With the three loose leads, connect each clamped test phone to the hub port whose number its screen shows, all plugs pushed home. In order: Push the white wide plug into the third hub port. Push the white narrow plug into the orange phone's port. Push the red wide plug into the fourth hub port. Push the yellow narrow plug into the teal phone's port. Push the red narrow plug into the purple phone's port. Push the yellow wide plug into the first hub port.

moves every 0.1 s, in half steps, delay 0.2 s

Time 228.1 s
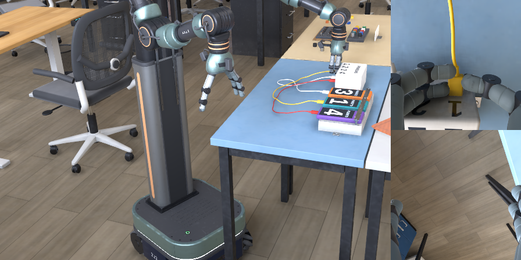C526 R508647603500600500575500566126t500425646i512574647m488574647e458611660 L631696767497600499541502591008t500515629i512492630m488487630e566604796

L499494497
hold
hold
L496494500
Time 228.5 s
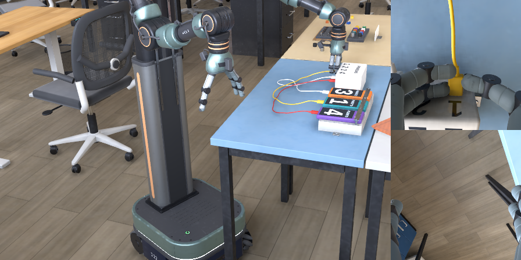C526 R508647603500600500575500566126t500425646i512574647m488574647e458611661 L631695767498600499541501591008t500515629i512492630m488487631e565604797

L493494501
hold
hold
hold
Lt500485490i500511493m500513493
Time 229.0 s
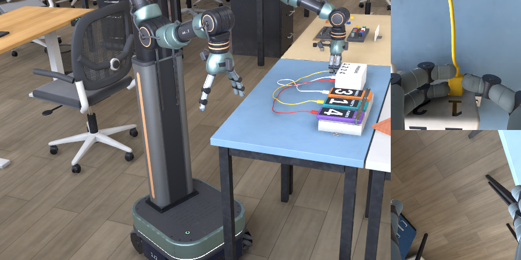C526 R508648603500600500575500566126t500425646i512574647m488574647e458611661 L631695767499600499541502591008t500515630i512492630m488487631e565604797

Lt500496496i500498498m500501497
Lt500510501i500483501m500488500
Lt500517501i500482501m500484500
Lt500518501i500479501m500483500
Lt500510500i500488500m500491500
Lt500503500i500494500
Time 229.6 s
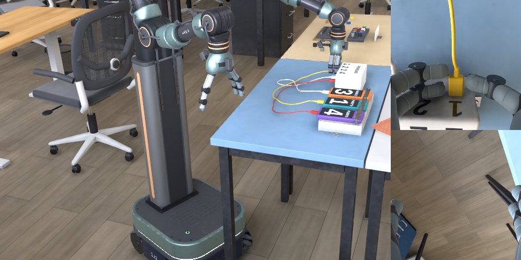C526 R508647603500600500575500566126t500425646i512574647m488574647e457611661 L630695767498600499541502591033t500526630i512478631m488475631e565604798

hold
Lt500499500
hold
L495488502
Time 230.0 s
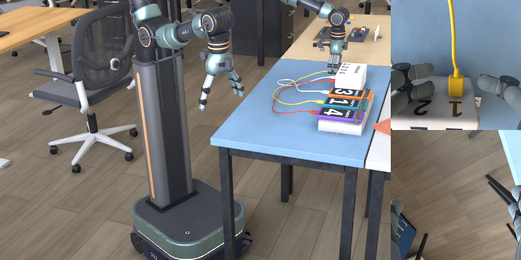C526 R508648603500600500575500566126t500425646i512574647m488574647e458611661 L630695767498600499541501591046t500532630i512470631m488469631e565604798

L491474500
L481458498
L464448492
L446442488
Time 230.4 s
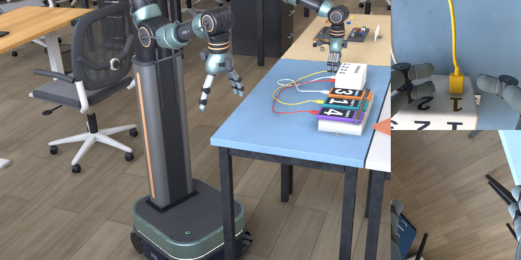C526 R508648603500600500575500566126t500425646i512574647m488574647e458611661 L629691767499600499541501591045t500532630i512470631m488469631e564602802

L429436482
L418434477
L414436475
L418440477
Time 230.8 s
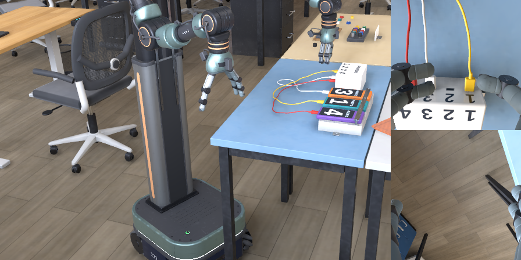C526 R508648603500600500575500566126t500425646i512574647m488574647e458611661 L616679763499600499541501591045t500532630i512470631m488469631e562594816

L424444478
L434452480
L446462483
L463474489
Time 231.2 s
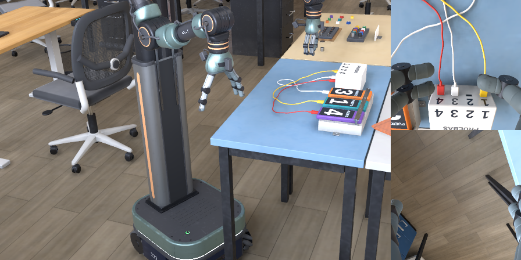C526 R508648603500600500575500566126t500425646i512574647m488574647e458611660 L600668759499600499541501591045t500532630i512470631m488469631e563583824

L482486496
hold
hold
hold
